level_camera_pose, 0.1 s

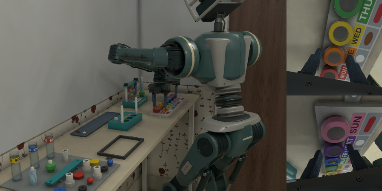R 160 512 1915, -6 88 -48, 99 0 -12, 54. L 85 515 1729, 1 100 1, 93 0 -38, 54. Base. Camera 557, 0 26 97, 100 1 0
R540628729494588452599500488054 L521629682501600501593500462054 B500500500

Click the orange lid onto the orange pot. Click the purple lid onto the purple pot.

R540626729 L521626682
